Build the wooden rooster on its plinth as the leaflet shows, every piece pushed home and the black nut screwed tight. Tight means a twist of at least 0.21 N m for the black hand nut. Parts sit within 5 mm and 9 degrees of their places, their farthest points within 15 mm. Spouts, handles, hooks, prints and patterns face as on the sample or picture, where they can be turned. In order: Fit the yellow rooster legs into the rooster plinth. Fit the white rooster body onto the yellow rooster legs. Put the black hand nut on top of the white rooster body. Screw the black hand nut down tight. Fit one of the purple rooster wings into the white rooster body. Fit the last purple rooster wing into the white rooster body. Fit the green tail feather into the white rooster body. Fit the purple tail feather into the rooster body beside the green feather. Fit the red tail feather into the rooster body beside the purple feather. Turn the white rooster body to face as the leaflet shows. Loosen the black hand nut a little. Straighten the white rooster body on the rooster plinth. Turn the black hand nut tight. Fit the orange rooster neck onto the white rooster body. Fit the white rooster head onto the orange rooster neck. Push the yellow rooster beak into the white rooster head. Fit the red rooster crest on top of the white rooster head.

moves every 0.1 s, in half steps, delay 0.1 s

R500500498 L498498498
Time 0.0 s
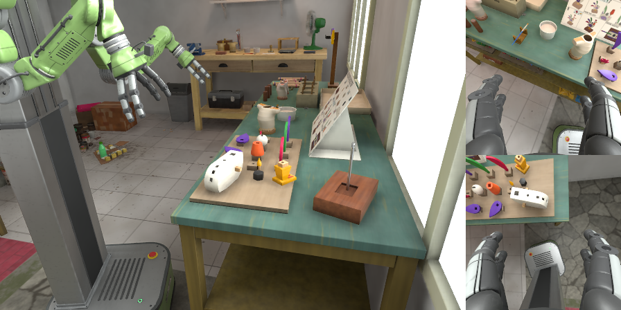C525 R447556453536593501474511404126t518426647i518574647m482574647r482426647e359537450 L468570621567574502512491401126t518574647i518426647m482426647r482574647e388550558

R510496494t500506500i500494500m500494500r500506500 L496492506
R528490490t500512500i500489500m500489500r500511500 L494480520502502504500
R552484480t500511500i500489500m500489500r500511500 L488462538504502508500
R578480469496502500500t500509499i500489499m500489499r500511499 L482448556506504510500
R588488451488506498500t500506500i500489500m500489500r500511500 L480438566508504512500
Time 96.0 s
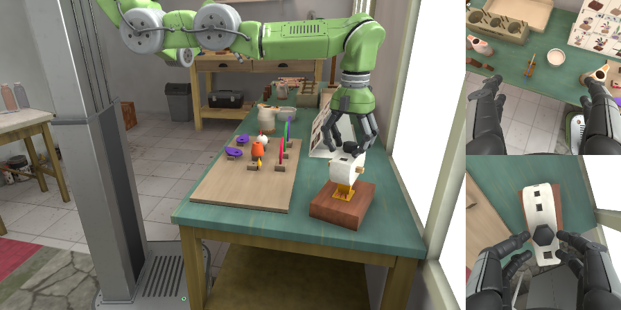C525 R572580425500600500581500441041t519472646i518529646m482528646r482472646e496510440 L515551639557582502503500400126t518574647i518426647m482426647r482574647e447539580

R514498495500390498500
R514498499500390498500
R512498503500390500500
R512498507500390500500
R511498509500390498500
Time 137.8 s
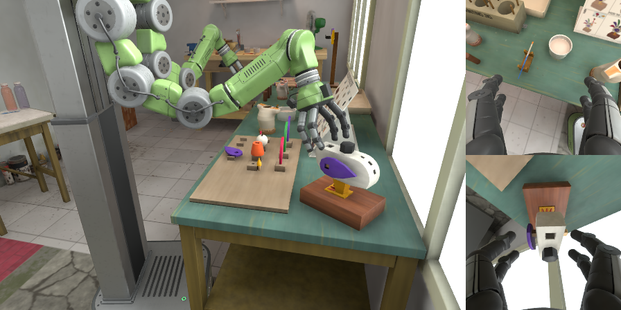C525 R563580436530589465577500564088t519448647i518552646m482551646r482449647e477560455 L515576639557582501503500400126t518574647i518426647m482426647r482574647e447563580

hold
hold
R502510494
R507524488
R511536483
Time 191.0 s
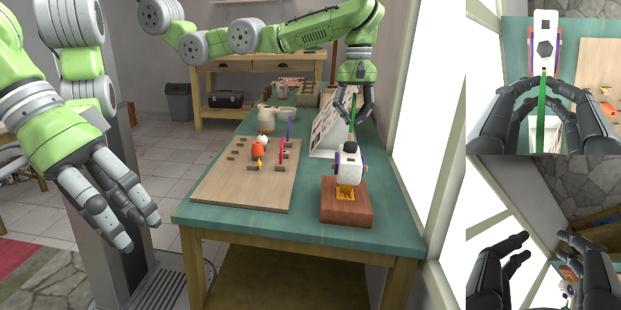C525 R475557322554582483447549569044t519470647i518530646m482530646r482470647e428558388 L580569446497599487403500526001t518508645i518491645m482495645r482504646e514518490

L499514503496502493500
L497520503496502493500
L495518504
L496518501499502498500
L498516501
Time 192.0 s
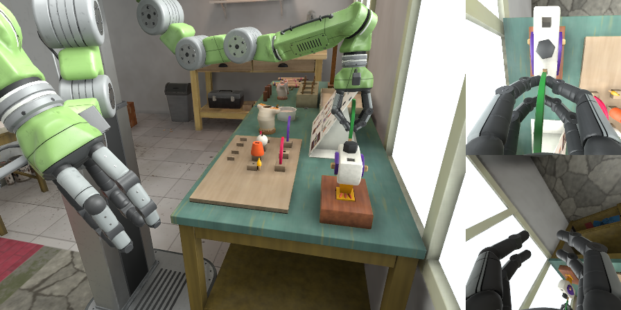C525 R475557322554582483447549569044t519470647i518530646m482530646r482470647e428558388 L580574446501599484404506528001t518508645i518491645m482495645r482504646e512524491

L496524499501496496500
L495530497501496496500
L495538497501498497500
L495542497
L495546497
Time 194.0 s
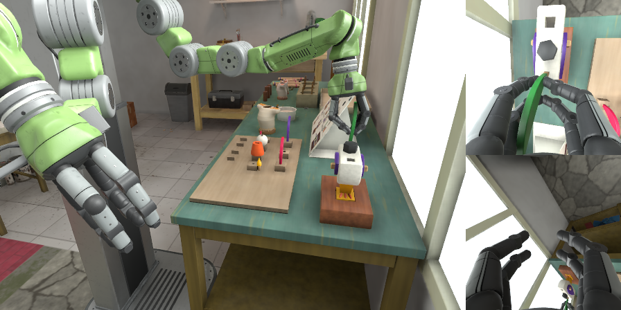C525 R475557322554582483448549569044t519470647i518530646m482530646r482470647e428558388 L580576445512597478404518524000t518505642i518488646m482495645r482504646e506534493

L495504504498498492500
L495502504498498494500
hold
L496502501501500497500
hold
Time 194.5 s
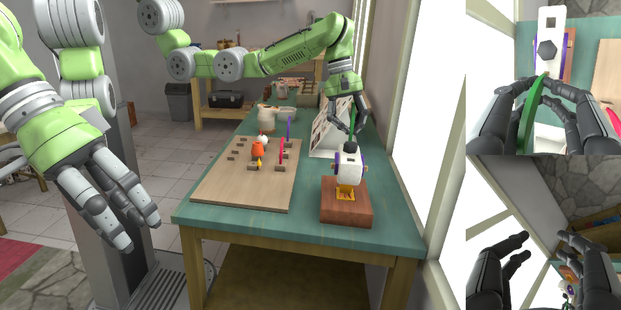C525 R475557322554582483447549570044t519470647i518530646m482530646r482470647e428558388 L579576445517596476405523522000t518505642i518488646m482495645r482504646e503538495

hold
L498508501499500496500
L497516499498500494500
L497526497498500494500
L499536496501500496500
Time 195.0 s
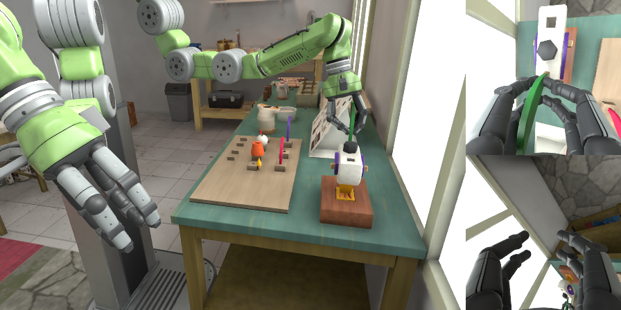C525 R475557322554582483447549569044t519470647i518530646m482530646r482470647e428558388 L579576445520595476406525522000t518505642i518488646m482495645r482504646e502540495

L500544494
L500550494
L502548493
hold
hold
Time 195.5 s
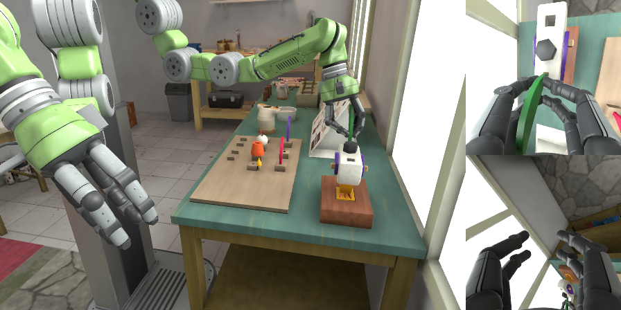C525 R474557323554582483448549569044t519470647i518530646m482530646r482470647e429558388 L579579445523594474407529522000t518504641i518488646m482495645r482504646e501542496

hold
hold
L501524496503500501500t500486493i500528485m500524485r500474484
L499514498t500500499i500501500m500501500r500499500
L499506498500500500500t500501500i500499500m500499500r500501500
L498498501t500501500i500499500m500499500r500501500
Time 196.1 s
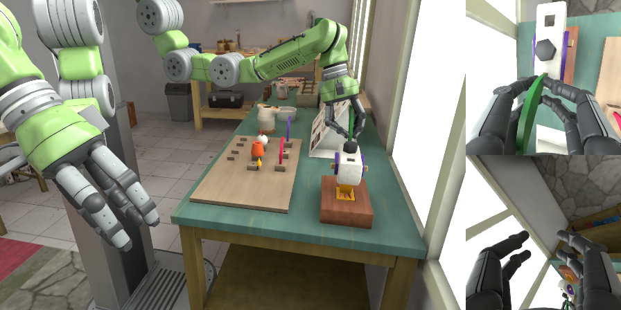C525 R475557322554582483448549569044t519470647i518530646m482530646r482470647e428558388 L579579445522594474407528523003t518505641i518487647m482493646r482505646e500542496

L499492503t500501500i500499499m500499499r500501499
Lt500501499i500498499m500499499r500502499
Lt500509502i500495500m500491500r500510500
Lt500513504m500491501r500512501
Lm500491501
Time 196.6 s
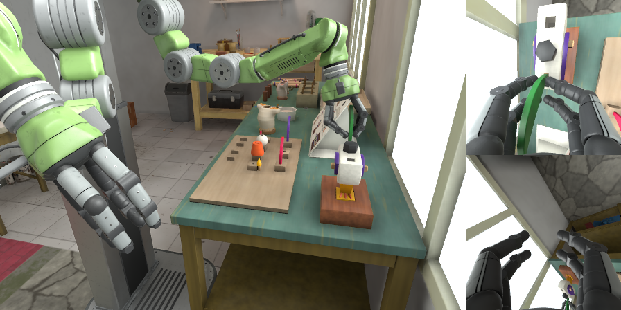C525 R475557322554582483448549569044t519470647i518530646m482530646r482470647e428558388 L579578445523594474407529522013t518512643i518483646m482488645r482511646e500542496

Lt500504502
Lt500499501
L499496503
L497480505
L499462511
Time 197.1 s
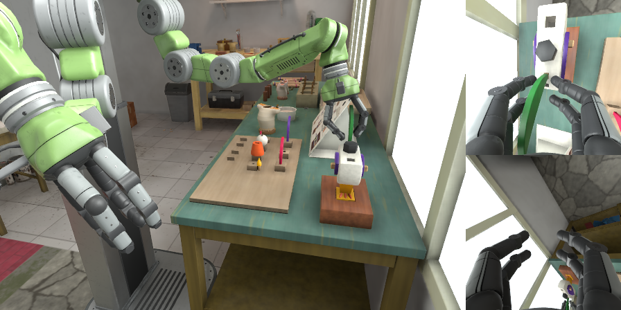C525 R475557322554582483447549569044t519470647i518530646m482530646r482470647e428558388 L579578445522594474407528522021t518519647i518481647m482481646r482518647e500542496

L509454527501500502500
L519456546503500503500t500503500i500497500m500497500r500503499
L530478572506500504500t500504500i500496500m500496500r500505499
Re502498499 L535502594507500508500t500504500i500496500r500504500e531490532
L525520608508500510500
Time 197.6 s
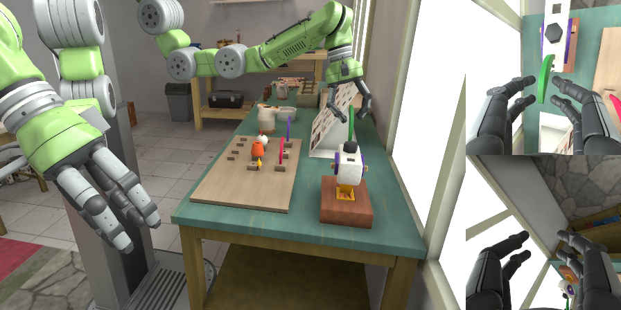C525 R475557322554582483447549569044t519470647i518530646m482530646r482470647e428558388 L584570456520595477406525523027t518522647i518479647m482479646r482521646e504536499

L509520611509502508500
L488520611509502508500
L475518609509500508500
L463518607509500508500
L456518605507502508500
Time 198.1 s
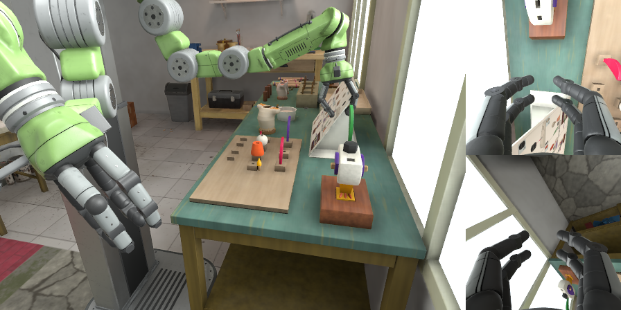C525 R475557322554582483447549569044t519470647i518530646m482530646r482470647e428557389 L583575485513598483405517525030t518523647i518477647m482477646r482523647e504538510

L449520603507502508500
L445518602507500508500
L444518598507500508500
L442516599507500508500
L441516597509500508500e457500531
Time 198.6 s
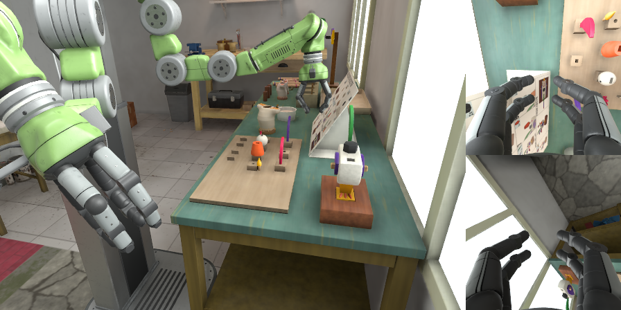C525 R475557322554582483447549569044t519470647i518530646m482530646r482470647e428557388 L570580510507599489404509527030t518523647i518477647m482477646r482523647e494543521

L441518597509502508500e457498529
L441522591507502508500
L444528581504500507500
L464534552504500505500
L483540520
